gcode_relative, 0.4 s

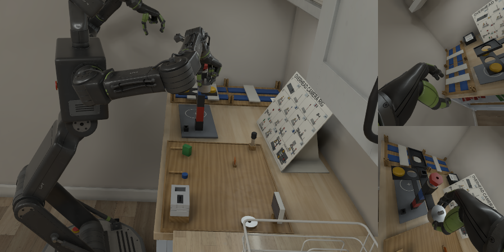R 486 -79 1149, -3 0 -100, 85 53 -3, 42, tips 15 17 124, 24 74 125, 6 75 125, -10 43 56, -22 42 51. L 372 378 1247, 17 2 -99, -98 -8 -17, 60, tips 15 -10 124, 24 -84 126, 6 -85 126, -10 -40 66, -21 -39 59. Base. Camera 5 -1378 1667, 28 84 -46, 96 -28 5

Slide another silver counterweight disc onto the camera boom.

T1 G91 G1 X0.0 Y0.1 Z-0.9 A0.0 B0.0 C0.0 S43.9
T1 M100 (thumb) -1.9 -25.8 5.1
T1 M100 (index) 1.6 13.6 2.1
T1 M100 (middle) 0.2 13.6 3.2
T2 G91 G1 X0.0 Y0.0 Z0.0 A0.0 B0.0 C0.0 S59.4
